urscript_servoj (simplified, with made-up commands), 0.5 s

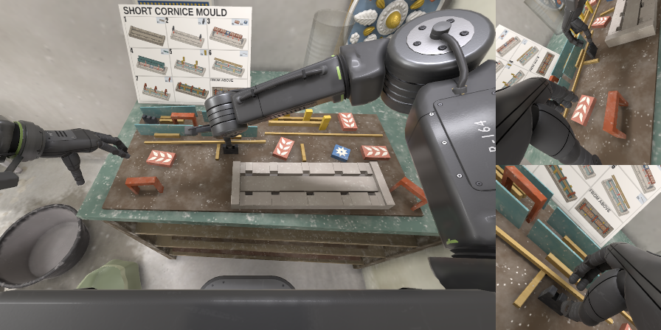R joints 102 8 -114 102 58 -71 104, 504 53 812, 0 0 -100, 100 0 0, 22, tips 13 22 104, 20 57 106, 5 56 105, -9 34 56, -18 33 50. L joints 90 100 -90 132 100 -55 -16, 368 313 879, 0 -1 -100, -71 70 0, 81, tips 13 10 103, 18 -89 104, 3 -90 105, -11 -90 102, -24 -88 86. Torso joints 593. Base. Head 0 56. Camera 124 2 1251, 56 0 -83, 0 -100 0
right: servoj([1.7716, 0.1461, -1.9871, 1.7756, 1.0103, -1.2406, 1.8227])
right: rq_move(186)
right: set_thumb([0.013, 0.022, 0.104])
right: set_index([0.020, 0.057, 0.106])
right: set_middle([0.005, 0.056, 0.105])
right: set_ring([-0.009, 0.034, 0.056])
right: set_little([-0.018, 0.033, 0.050])
left: servoj([1.5773, 1.7531, -1.5641, 2.3063, 1.7491, -0.9528, -0.2808])
left: rq_move(0)
left: set_thumb([0.013, 0.010, 0.103])
left: set_index([0.018, -0.089, 0.104])
left: set_middle([0.003, -0.090, 0.105])
left: set_ring([-0.011, -0.090, 0.102])
left: set_little([-0.024, -0.088, 0.086])
set_torso([0.593])
set_base([0.000, 0.000, 0.0000])
set_head([0.0002, 0.9783])

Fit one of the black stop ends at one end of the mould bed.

right: servoj([1.7172, 0.1383, -2.0164, 1.7601, 0.9407, -1.2269, 1.8656])
right: rq_move(185)
right: set_thumb([0.013, 0.023, 0.104])
right: set_little([-0.018, 0.033, 0.051])
set_base([0.000, 0.000, -0.0001])
